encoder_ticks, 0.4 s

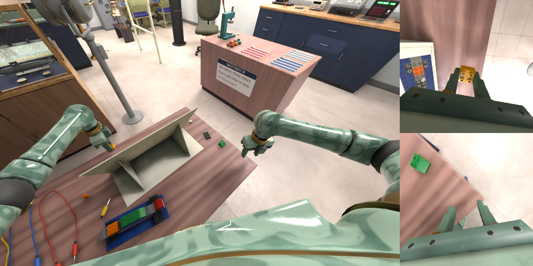R joints 38 62 -57 117 91 -101 85, 363 -306 77, 0 1 -100, -9 -100 -1, 49. L joints 55 31 -45 58 85 -108 -21, 560 331 63, -1 0 -100, 94 34 -1, 30. Torso joints 383. Base. Camera 124 -17 613, 60 -14 -79, -23 -97 0
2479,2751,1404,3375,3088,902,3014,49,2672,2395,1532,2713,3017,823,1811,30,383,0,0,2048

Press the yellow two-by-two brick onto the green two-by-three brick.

2471,2744,1400,3361,3070,912,3047,49,2671,2395,1532,2713,3017,823,1812,20,383,0,0,2048
